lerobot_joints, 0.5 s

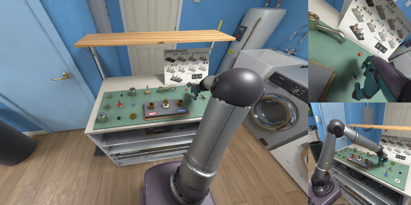R joints 31 26 1 94 27 27 -41, 570 -231 41, 0 0 -100, 99 -16 0, 30, tips 16 16 107, 16 78 108, 6 44 74, -10 40 66, -21 39 59. Torso joints 553. Base. Head -7 46. Camera 22 142 580, 69 -9 -72, -13 -99 0
{"j1.pos": 30.5, "j2.pos": 25.7, "j3.pos": 0.7, "j4.pos": 94.3, "j5.pos": 26.9, "j6.pos": 27.5, "j7.pos": -41.2, "grip.pos": 31, "thumb_x.pos": 16.0, "thumb_y.pos": 16.1, "thumb_z.pos": 106.8, "index_x.pos": 16.2, "index_y.pos": 77.9, "index_z.pos": 107.5, "middle_x.pos": 6.2, "middle_y.pos": 43.7, "middle_z.pos": 74.5, "ring_x.pos": -9.5, "ring_y.pos": 40.2, "ring_z.pos": 66.4, "little_x.pos": -21.3, "little_y.pos": 39.2, "little_z.pos": 59.4, "t1.pos": 553.2, "forward.pos": 0.0, "left.pos": 0.0, "turn_left.pos": 0.0, "pan.pos": -7.5, "tilt.pos": 45.8}

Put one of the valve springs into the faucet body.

{"j1.pos": 31.0, "j2.pos": 26.4, "j3.pos": 1.2, "j4.pos": 94.6, "j5.pos": 27.5, "j6.pos": 26.2, "j7.pos": -42.1, "grip.pos": 31, "thumb_x.pos": 15.6, "thumb_y.pos": 16.3, "thumb_z.pos": 106.7, "index_x.pos": 16.2, "index_y.pos": 77.9, "index_z.pos": 107.5, "middle_x.pos": 6.2, "middle_y.pos": 43.8, "middle_z.pos": 74.7, "ring_x.pos": -9.5, "ring_y.pos": 40.2, "ring_z.pos": 66.4, "little_x.pos": -20.7, "little_y.pos": 39.1, "little_z.pos": 58.7, "t1.pos": 553.2, "forward.pos": 0.0, "left.pos": -0.1, "turn_left.pos": 0.0, "pan.pos": -7.4, "tilt.pos": 45.8}
